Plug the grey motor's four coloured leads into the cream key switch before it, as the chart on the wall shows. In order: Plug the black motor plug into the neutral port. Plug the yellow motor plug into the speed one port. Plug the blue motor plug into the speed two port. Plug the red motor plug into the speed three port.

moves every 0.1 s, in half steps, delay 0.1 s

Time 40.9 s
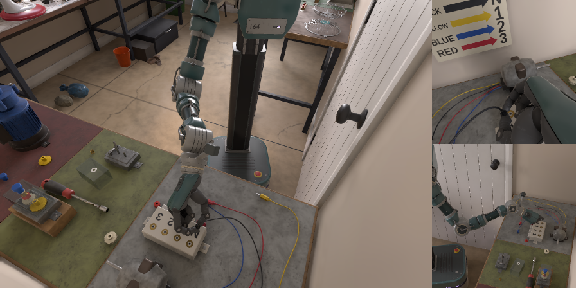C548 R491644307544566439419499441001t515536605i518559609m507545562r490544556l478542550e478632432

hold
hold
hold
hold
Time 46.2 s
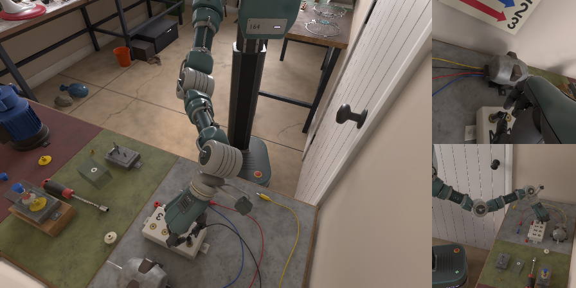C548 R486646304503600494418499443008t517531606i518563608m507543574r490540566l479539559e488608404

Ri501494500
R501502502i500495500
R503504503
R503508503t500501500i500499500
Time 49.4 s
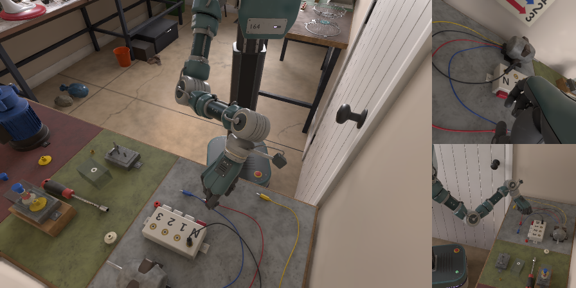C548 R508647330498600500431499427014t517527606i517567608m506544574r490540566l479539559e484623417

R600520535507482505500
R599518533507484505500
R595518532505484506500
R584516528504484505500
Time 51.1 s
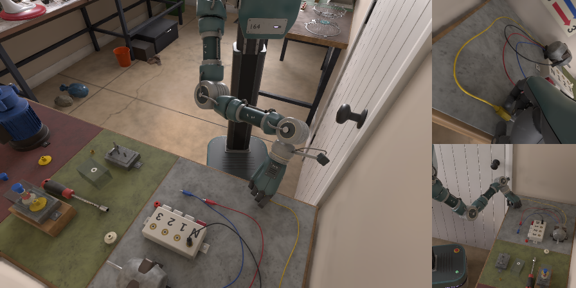C548 R539664340491599506448500415014t517527606i517567608m506544574r490540566l479539559e500628421

hold
Ri500500501
R503504503500500500500
Rt500503500i500498501
R503500503t500505500i500496501
R503496503
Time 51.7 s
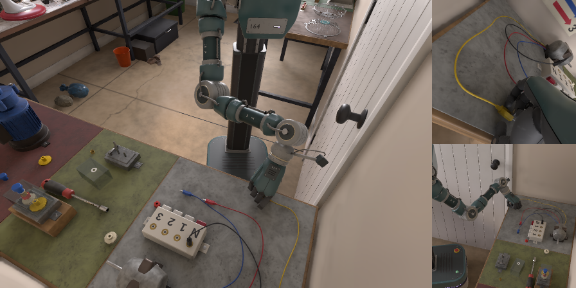C548 R539665340491600505447499415013t517527606i517567607m506544574r490540566l479539559e501628421

Rt500503500i500495500
Ri501495500
Rt500501500
R497498503t500502500
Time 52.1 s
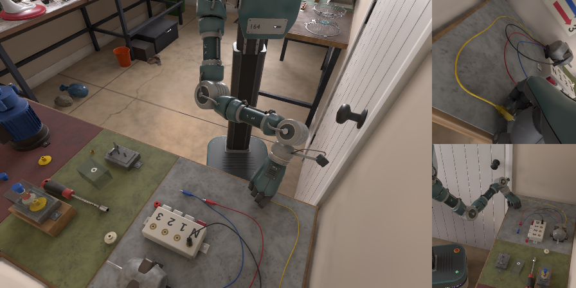C548 R539664340491599505448500415006t517532606i518562608m507544574r490540566l479539559e501628421

R479498506t500499500
R459498513t500502498i500496498m500500499r500500499l500500499
R437500517t501505497i501493497m500500497r500500497l500500497
R431500520t501507497i501493497l501500497
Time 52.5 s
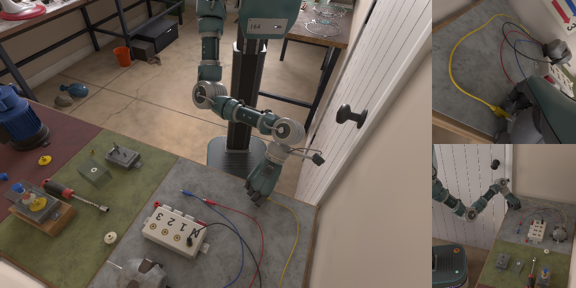C548 R535664341491599505448500415004t517533606i518559607m507544574r490540566l479539559e497629422

R437500517t500500501i499503501m500500501r500500502l500500501
R452498513r500500502l500500502
R473498509
Ri500502501r500500501l500500501
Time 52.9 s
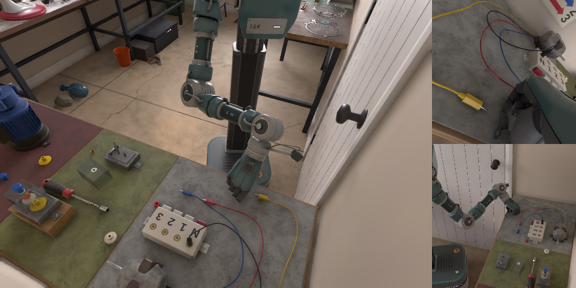C548 R522664344491599505448500415000t518536605i519558607m507544573r490540565l479539559e487632427

hold
hold
hold
R514492499500498503500t500495500i499505500e503492487
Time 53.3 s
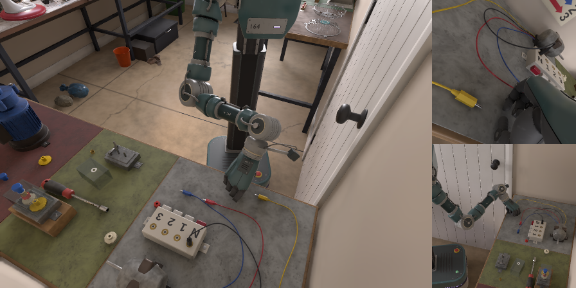C548 R521664345491599505448500415002t518535606i519559608m507544574r490540566l479539560e486632428

R526484494498494507500t500492500i499508500
R545482489498492507500
R558486486498492507500t500496501
R563490485498494507500
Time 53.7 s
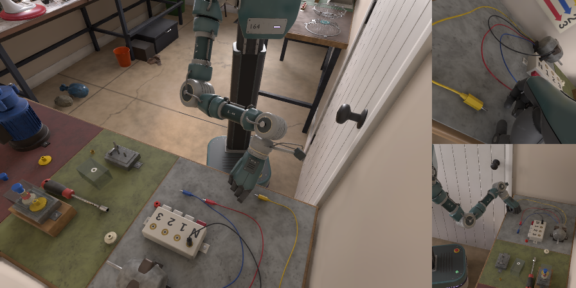C548 R525662343488599504450498413012t517528606i518566608m507544574r490540566l479539560e488630425

R556496486498494507500
R541506490498492507500
R525516496497492505500
R513520500
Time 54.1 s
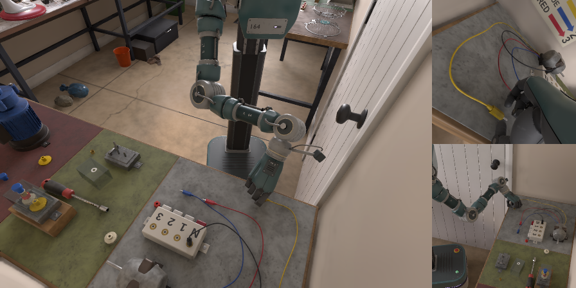C548 R536661340483599502455494411014t518527607i518567608m507544574r490540566l479539560e497628421

R506520501
hold
R500506503
hold
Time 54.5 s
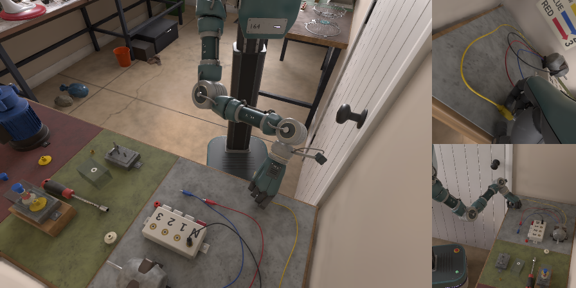C548 R538664340482598501457493410014t517527606i518567608m507544574r490540566l479539560e498628421

hold
hold
R498502501t500504500i500495500
R498498501
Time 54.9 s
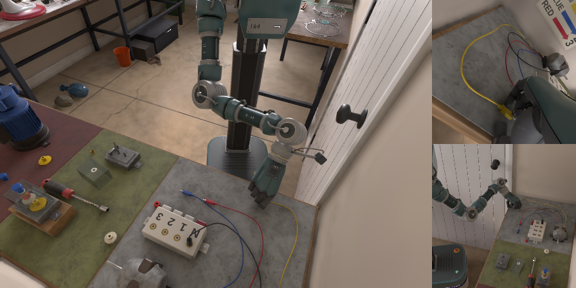C548 R538664340482598501457493410014t517527606i518567608m507544574r490540566l479539560e498629421

Ri500495500
Rt501503500i501495500
Ri501495500
Ri501495500
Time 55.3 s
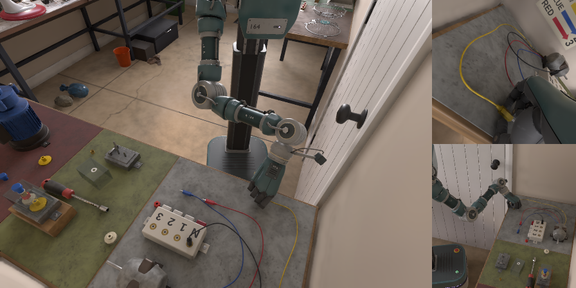C548 R537664340482598501457493410007t517531606i518562608m507544574r490540566l479539560e498629421

Rt500502500i500495500
R500500503t500503500i499500500
R487500506t500501500i500499499
R468500508t500503498i501496497m500500499r500500498l500500499
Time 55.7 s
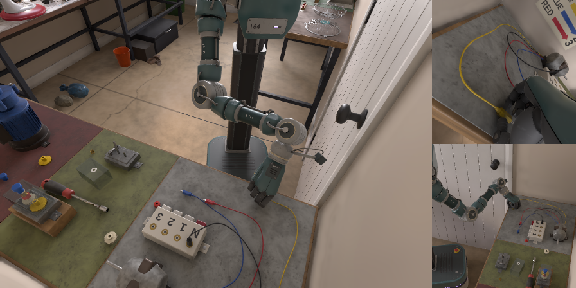C548 R537664340482598501457493410003t518533606i518557608m507544574r490540566l479539560e498629421

R449500510t500505497i501492496m500500497r500500497l501500497
R442498514t501506497e449504513
R446498513t501507497i502492496m500500497r500500497l501501497
R456500510m500500497r500500497l501501497
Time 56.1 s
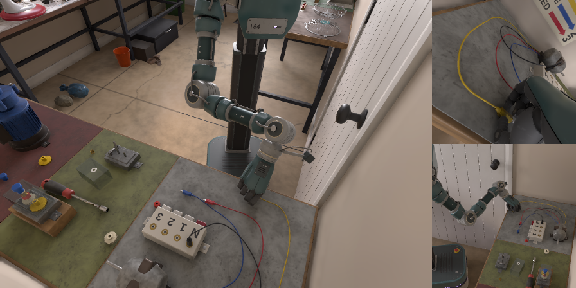C548 R528664341482598501457493410001t518534605i519556607m507544572r491540564l479539557e490630424

R477500506501500502500m500500497
Rm500500497r500500497l500500498
hold
Rm500500497r499500497l500500498
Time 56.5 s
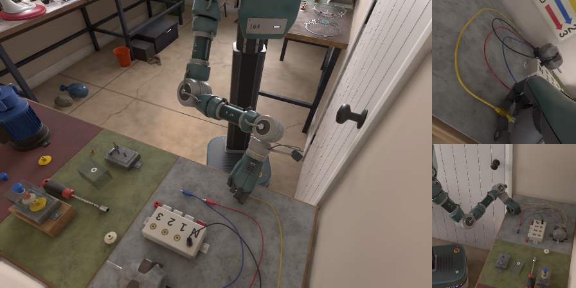C548 R522664343482598501457493410000t518535605i520556608m507544568r491540560l479540554e485630426

R501498502t500504498i500494497r500500498
R501496502t500501499i500498499m500500501r500500501l501500500
R501494502t500499500i500501500l500500501
Rt500498500
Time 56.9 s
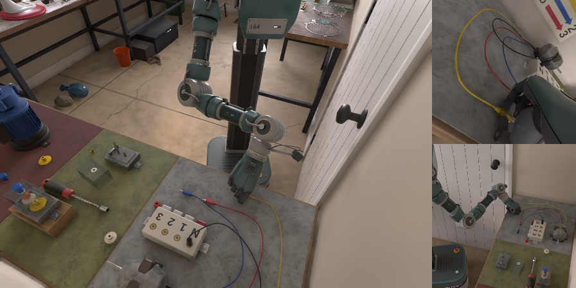C548 R522664343481598501457493410000t518535605i519557608m507544566r491540558l479540553e485630426

R501498502500500503500t500497500i500501499
R503498500501500514500t500497500i500502499
R506496501503500526500t500494502i500507500m500500501r500500501l500500501
R507496499504502533500t500494501i499508500m500500504r500500503l500500502
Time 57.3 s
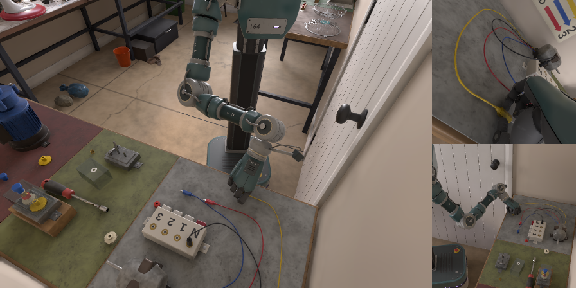C548 R522664343478598502457492410005t518532605i519559607m507544568r491540560l479540554e486630425

R504496499504502537500t500497500m500500505r500501503
R504496499504500537500t500499500i498503500r499501503l500500502
R504496499505500535500m500500503r499500503l500500502
R506496501505502535500
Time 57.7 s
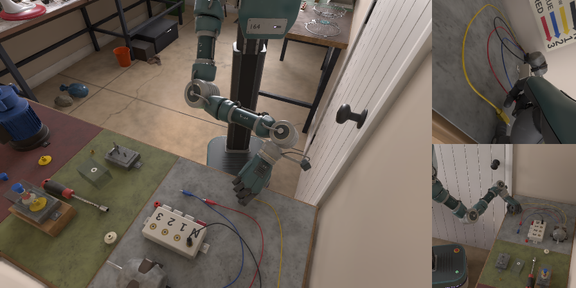C548 R522663342455589505459484410013t517527606i518567607m507544572r490541563l479540556e493627420

R507496499504502533500r500500502l500500502
R506506501502500522500
R501514502l500500502
R500512503
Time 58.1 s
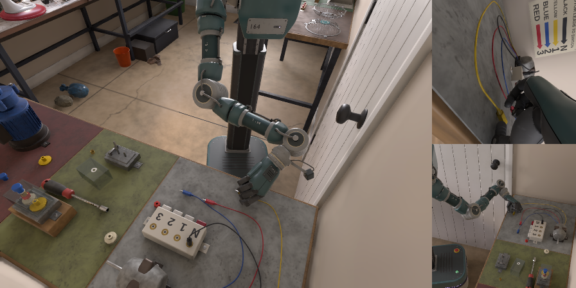C548 R522662342437577508463479410014t518527606i517567608m507544574r490540565l478540558e500625416

hold
hold
Rl501499500
Rt502501501i500497500
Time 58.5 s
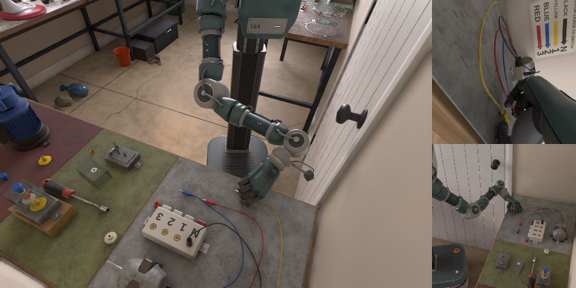C548 R523663342437577508463479410013t516528605i517567608m507544574r490540566l478540559e500625416

R497508503497500503500t502504501i500495500
R497510503493500503500
R497512503491500505500i500495500
R496512501491500505500i501495500
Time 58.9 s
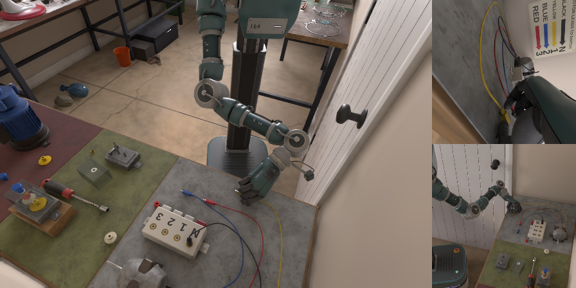C548 R523663342436577506463477410009t515529605i518563608m507544574r490540566l479539559e500625417

R494512499491500505500i501495500
Rt504503501i500501500
R493512501t504504501i499502500
hold
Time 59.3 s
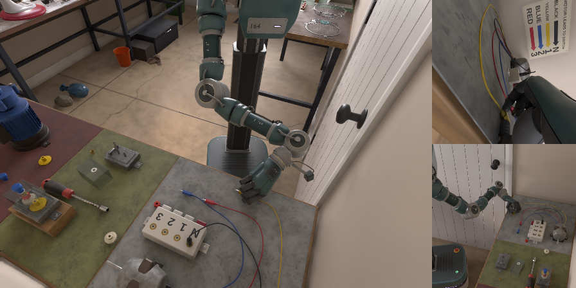C548 R523663342435576502464471411005t513532605i519559608m507544574r490540566l479539559e501625417

Rt505504501
hold
Rt505504501
hold
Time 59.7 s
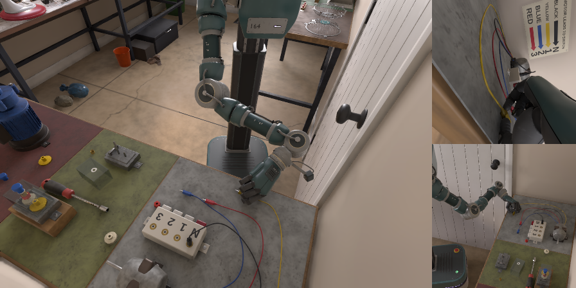C548 R523663342434576502464471411003t513534605i518561608m507544574r490540566l479539559e501625417

hold
Rt504501501
Rt505504498i501493497m500500499r500500499l500501499
Rt506511494i503487492m500500497r500500497l500500498
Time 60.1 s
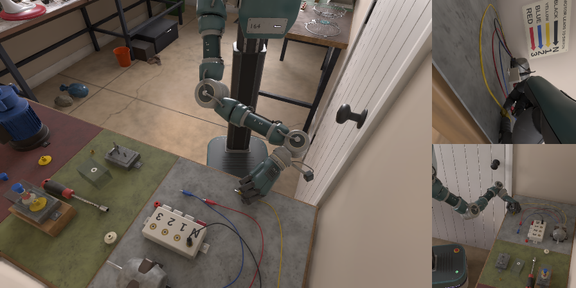C548 R523663342434575502464471411002t513535605i518561608m507544574r490540566l479539559e501625417

Rt507517490i504483489l501500497
Rt506517491i503485491m500500497r500500497l501500497
Rt507520489i503483490m500500497r500500497
Rt507522487i504481488m500500497l500500498
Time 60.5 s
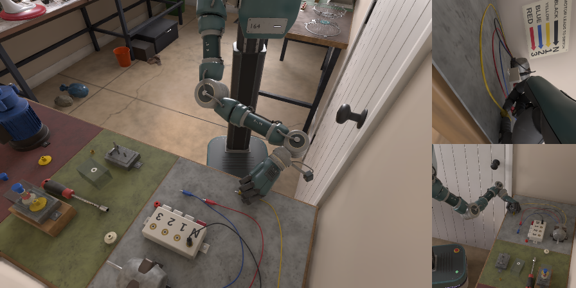C548 R523664342434575502464471411001t513535605i518558607m507544571r490540563l479539556e501625417

Rt507523486i504480487m500500497r500500497l500500498
Rm500500497l500501498
R494508499i504479486m500500497r500501497l500501498
R494500499m500500497l500501498
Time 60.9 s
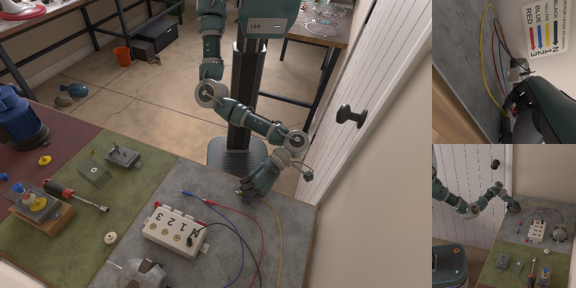C548 R523663342434575502464471411000t513536605i519558607m507544567r490540559l479540554e501625417

R493490501497502497500e488496494
R492478499492504486500m500501498r500501498l500501499
R493464501483504473500t507522485i504481486l500501499
R489454499481506467500t506518489i503484490m500501498l500501498
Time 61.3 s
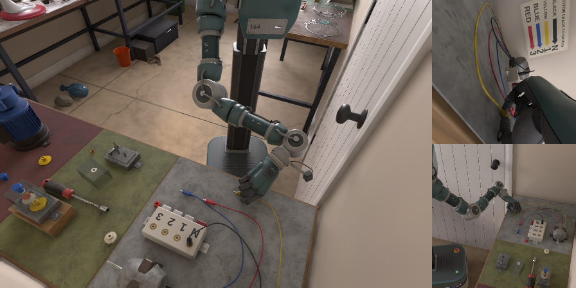C548 R522662341437578501462470413000t514536606i519558608m507544564r490541557l478541552e498625417

R482446494480506465500t506513492i502488493m500501498r500501498
R470450485481506464500t505511493i502491494l500501499
R458458477481506464500r499502499
R449466472480506465500t502511494m500500501r499501500
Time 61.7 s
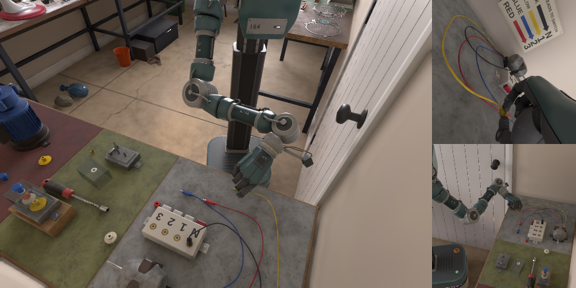C548 R519653339458590491451469418001t516536606i520558608m507545562r490542555l478542550e489626420

R445474470480506465500
R442482470480506465500e448500519
R442484467480506465500e451498519
R444486468480506465500e456500522
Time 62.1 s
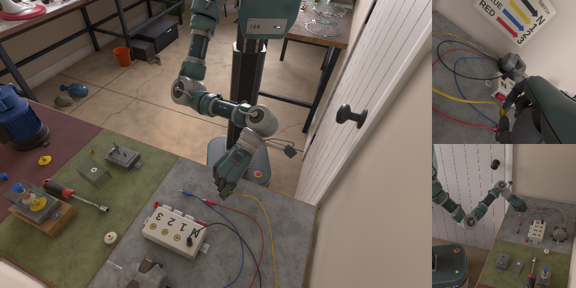C548 R508647333481596479440472425001t516536606i519558608m507545562r490543555l478542550e479627423

R444486468481506464500e460500524
R444488468481506464500
R442488467480506465500
R443492464480506465500
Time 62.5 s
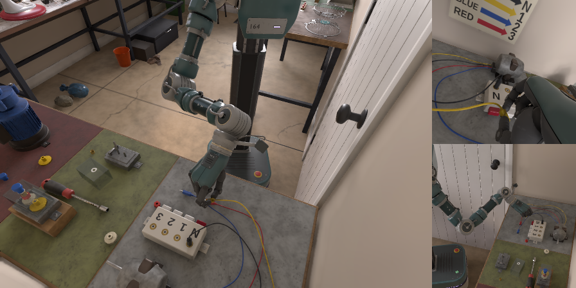C548 R497645325504594467431479431001t516536606i519558608m507545563r490543555l478542550e470627428

R446498461480506465500
R449504459480508465500
R455508460480508465500t503514492i502488493r500500501l501499501
R461510462480506465500t503516491i502486492
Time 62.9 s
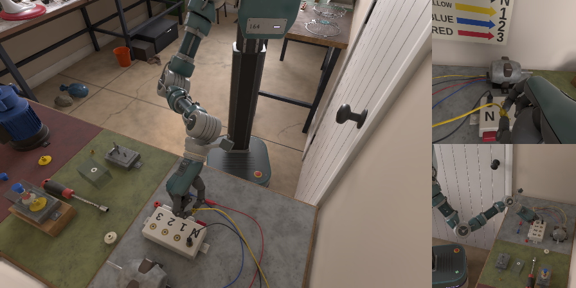C548 R486644316525585453423488437001t516536606i519558608m507545563r490543555l478542550e466627432

R468510467480506465500t503518489i502484490
R476510473480506465500t503519487i500482488e498504507
R482508481481506467500t504519488
R488504489488504479500t504515491i503486491m500500499r500501498l500501499
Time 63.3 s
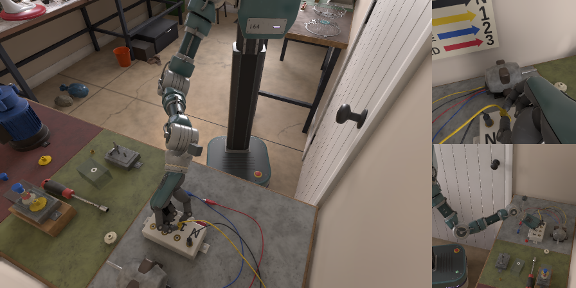C548 R480645308542569441419499441001t515537606i518559608m507545563r490543556l478542551e466628433

Rt503510494i501490494
Rr500500499
hold
hold
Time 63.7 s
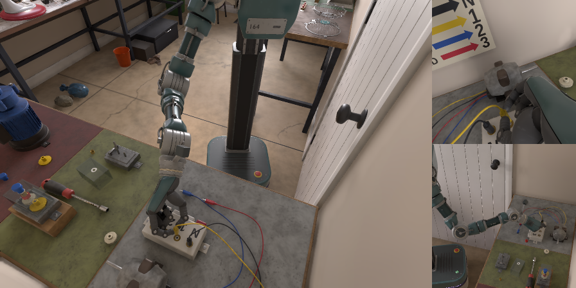C548 R478646307547561437418504443001t515536606i518559608m507545562r490544555l478543550e466629434

R503502500493500498500
R503504500487500497500
R502508499490500498500
R500506497
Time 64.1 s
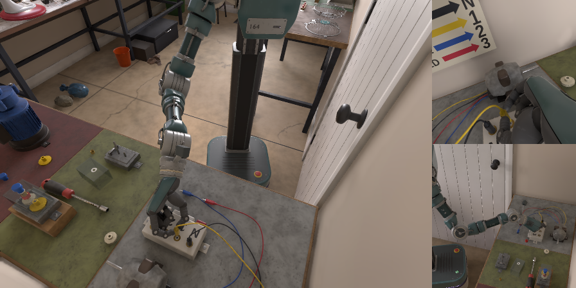C548 R478646306548558434418502443001t515536606i518559608m507545562r490543555l478543550e467630435

R500506497
R502506499
R501508502
R503508503
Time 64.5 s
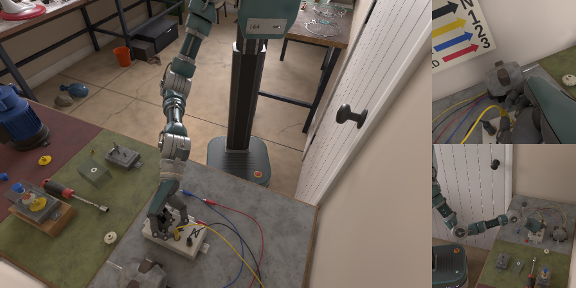C548 R478648305548557433418502443001t515536606i518559608m507545562r490543555l478543550e468630435

R503510503
R503512503t502512493i502489493m500500501r500500501l500499501
R501512502t502514492i503486492
R503512503t502516491i503484490
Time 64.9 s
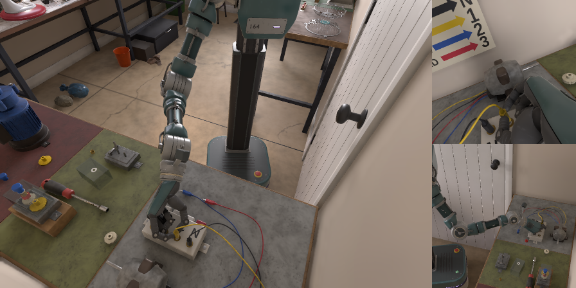C548 R478649306548557433418501443001t516536605i518559608m507545562r490543555l478542550e468630435

Rt503518489i504482488
Rt503520487i504480486l501500500
Rt504522485i504479484
Rt503522485
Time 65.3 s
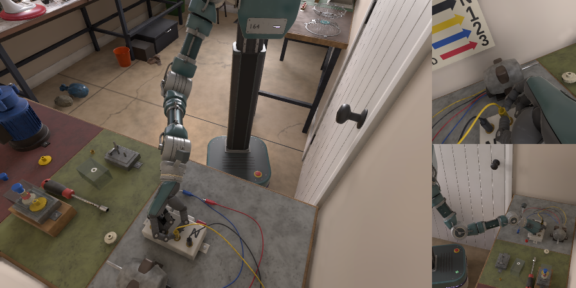C548 R478650306548557433418501443001t516536605i519559608m507545563r490543556l478542551e468630435

hold
R503506500501500502500
R503504500512500508500
R501502502523500515500
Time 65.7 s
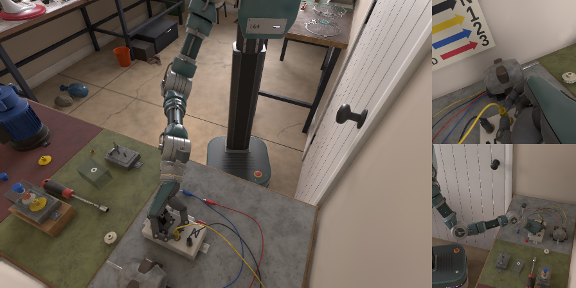C548 R478650306548557433418501442001t515537605i518559608m507545563r490543556l478542551e468630435

R501502502529500520500
R503502503530500522500
R501502504530500525500
R501502504530500525500
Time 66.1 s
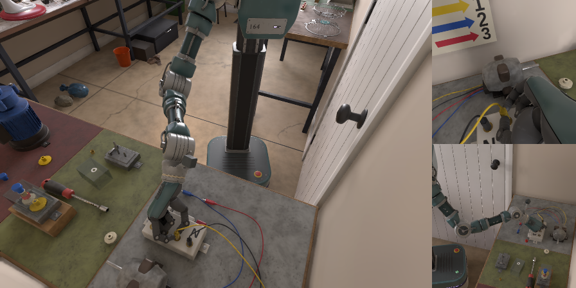C548 R478650305540573444418501443001t515537605i518559608m507545563r490543556l478542551e468626429

R499504506532500523500
R501504504530500522500
R499504506530500522500
R500504503532500523500
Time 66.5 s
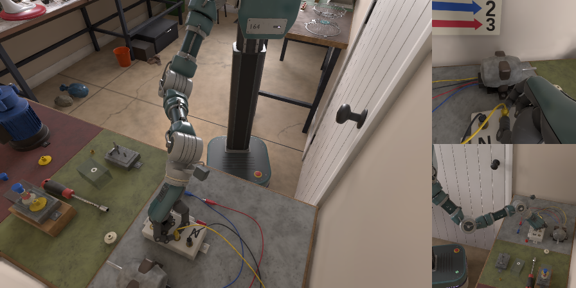C548 R478651306528588461418500443001t515537605i518559608m507545563r490543556l478542551e470621422

R500504503532500523500
R501502504532500523500
R499502506532500523500
R501502504529500520500
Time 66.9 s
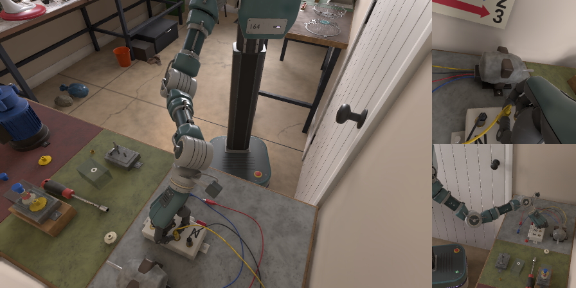C548 R477651306514597480418500442001t515537605i518559608m507545563r490543556l478542551e474615413

R499506506520502515500
R501510507
R501514507
R499516506
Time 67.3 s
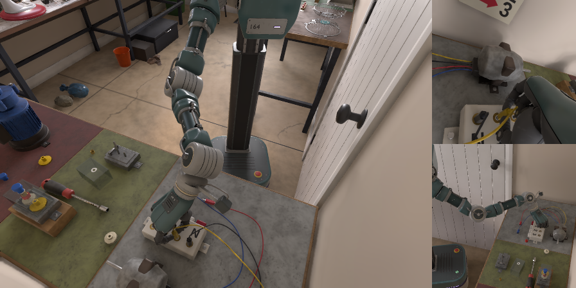C548 R477651307504600493418500443000t515537605i518559608m507545563r490543556l478542551e478610408

R501516504
R501516504
hold
hold
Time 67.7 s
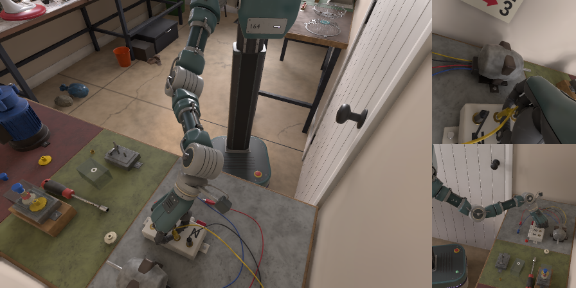C548 R477652307504600493418499443000t515537605i518559608m507545563r490543556l478542551e479610407

R504516505
hold
R507516505
R507518505
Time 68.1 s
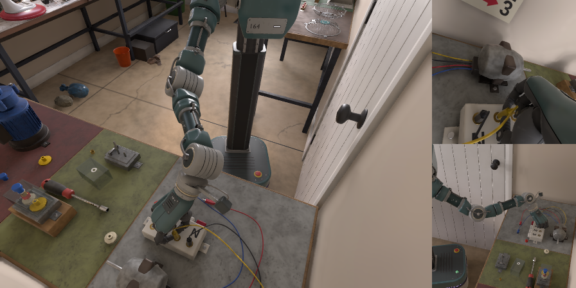C548 R477652307504600493418499443000t515537605i518559608m507545563r490543556l478542551e479610407

R507520505t503521487i505478484
R507522505
R505524506
R505524506
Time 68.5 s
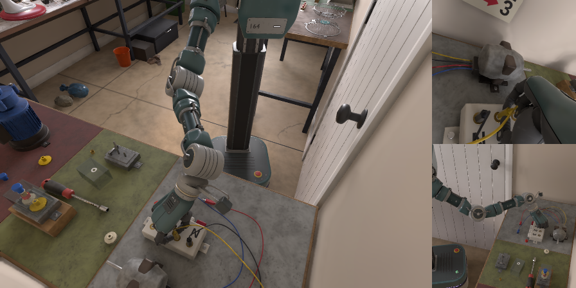C548 R477653307504600493418499443000t515537605i518559608m507545563r490543556l478542551e479610407

R505512503
R505502503e494496499
R505498503
hold
